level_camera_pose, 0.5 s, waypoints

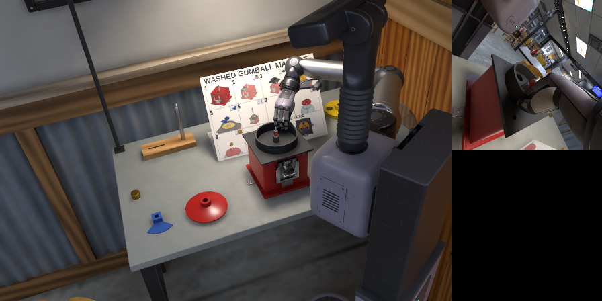R 108 797 1124, -12 95 -29, -42 -32 -85, 0, tips 12 32 104, 17 43 105, 4 43 105, -11 46 103. Base. Camera 1715, -7 61 79, 99 11 0
R527699531488595471458468415000t500500500i500500500m500500500r500500500 B500500500

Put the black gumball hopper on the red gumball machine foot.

R527702531488595470458468415000t502530484i498475485m500497499r501496498
